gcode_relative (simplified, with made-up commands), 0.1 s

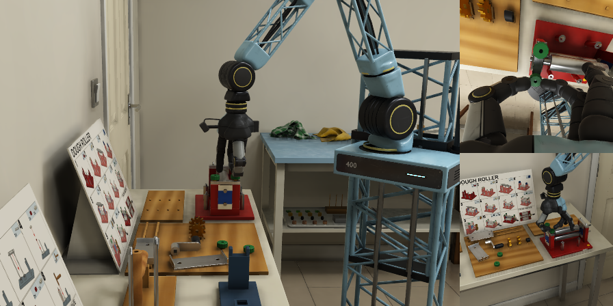R 517 -251 995, 0 0 -100, -68 -73 -1, 16, tips 0 -22 158, 30 95 176, 0 17 160, -30 95 176. Base. Camera 1805 713 1404, -78 -59 -21, -61 79 2

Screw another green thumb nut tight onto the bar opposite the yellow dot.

G91 G1 X0.0 Y0.0 Z0.0 A0.0 B0.0 C-9.6 S0.9
